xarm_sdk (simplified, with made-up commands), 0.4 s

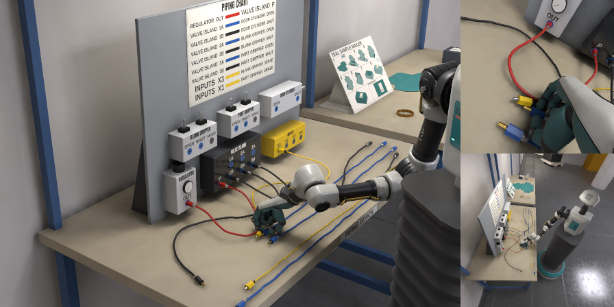R 404 -384 -2, 17 14 -98, 63 -78 0, 2, tips 18 34 105, 19 59 107, 7 43 69, -10 40 62, -21 40 56. Base. Camera 909 1140 963, -23 -89 -40, -97 25 -1
arm.set_servo_cartesian([404.2, -384.5, -1.7, 179.9, -12.6, 39.2])
arm.set_gripper_position(19)
arm.move_thumb(17.7, 34.0, 105.5)
arm.move_index(18.5, 58.9, 106.9)
arm.move_middle(6.6, 43.3, 69.5)
arm.move_ring(-9.7, 40.1, 61.9)
arm.move_little(-21.2, 39.6, 56.3)
base.move(0.0, 0.0, 0.0)

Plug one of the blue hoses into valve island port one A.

arm.set_servo_cartesian([405.8, -381.7, -1.8, 180.2, -12.6, 39.1])
arm.set_gripper_position(0)
arm.move_thumb(18.6, 40.0, 103.6)
arm.move_index(19.3, 52.7, 105.0)
arm.move_middle(6.6, 43.3, 64.6)
arm.move_ring(-9.7, 41.3, 57.5)
arm.move_little(-21.4, 40.9, 52.9)
base.move(0.1, 0.0, 0.0)
